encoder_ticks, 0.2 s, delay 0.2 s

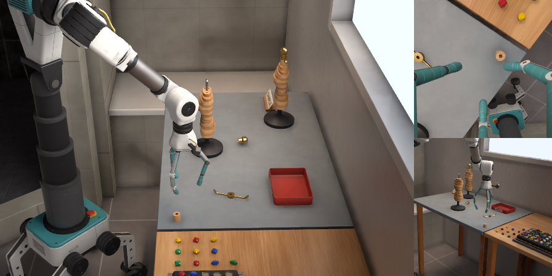R joints 59 129 -109 117 89 -42 -150, 37 -680 118, 0 1 -100, -71 70 0, 81, tips 0 -47 200, 40 23 199, -40 24 200. Torso joints 483. Base. Camera -1046 -1783 1285, 62 57 -54, 68 -73 0
2717,3512,806,3381,3063,1569,337,81,0,-47,200,40,23,199,-40,24,200,483,0,0,2048

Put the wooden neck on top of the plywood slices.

2744,3481,675,3311,3053,1667,288,80,0,-47,200,41,23,199,-40,24,199,483,0,0,2048
